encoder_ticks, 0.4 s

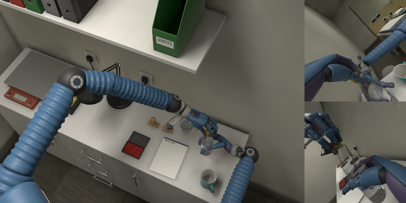R joints 33 25 -13 62 112 -92 -1, 730 -257 162, -61 78 -12, 79 61 -2, 38, tips 16 12 146, 21 67 140, 5 63 141, -10 71 137. L joints 109 1 -138 79 50 25 57, 755 -258 273, 4 -41 -91, -6 91 -41, 18, tips 17 -33 145, 23 -62 141, 5 -70 143, -11 -62 137. Torso joints 466. Camera 15 -432 1741, 46 28 -84, 45 -89 -5
2419,2329,1902,2758,3317,1003,2032,38,16,12,146,21,67,140,5,63,141,-10,71,137,3284,2060,480,2948,2621,2335,2702,18,17,-33,145,23,-62,141,5,-70,143,-11,-62,137,466

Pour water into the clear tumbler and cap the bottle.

2420,2328,1900,2757,3318,996,2027,24,16,31,147,21,52,137,6,58,139,-10,67,136,3281,2059,481,2941,2607,2346,2706,3,5,-60,139,21,-52,137,6,-55,137,-10,-57,135,466
